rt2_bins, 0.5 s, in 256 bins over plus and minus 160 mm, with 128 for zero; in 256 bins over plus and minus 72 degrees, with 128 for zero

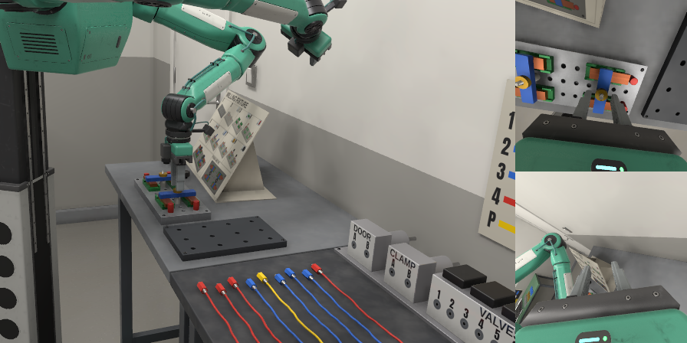R 630 40 449, -3 88 -48, 83 -25 -51, 40. L 309 70 78, -1 0 -100, 56 -83 -1, 37. Base. Camera 727 -1286 549, -14 95 -29, 98 16 6

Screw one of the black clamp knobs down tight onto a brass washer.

0 128 128 128 128 128 128 163 110 197 149 128 128 156 120 128 128 128
